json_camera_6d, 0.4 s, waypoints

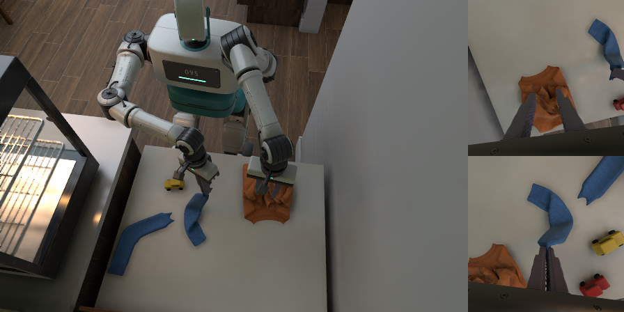R -97 117 1072, 10 62 78, -78 -44 45, 3. L 101 112 971, -1 50 87, -97 -22 11, 40. Base. Camera 1829, 1 -50 -87
{"right": {"position": [-0.097, 0.117, 1.072], "rotation": [-0.619, 0.651, -0.438, -0.779, -0.441, 0.445], "gripper": 0.003}, "left": {"position": [0.101, 0.112, 0.971], "rotation": [-0.242, 0.841, -0.484, -0.970, -0.217, 0.107], "gripper": 0.040}, "base": [0.000, 0.000, 0.000]}

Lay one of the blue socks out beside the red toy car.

{"right": {"position": [-0.090, 0.108, 1.117], "rotation": [-0.597, 0.690, -0.409, -0.798, -0.462, 0.386], "gripper": 0.000}, "left": {"position": [0.101, 0.112, 0.971], "rotation": [-0.243, 0.840, -0.485, -0.970, -0.218, 0.108], "gripper": 0.040}, "base": [0.000, 0.000, 0.000]}
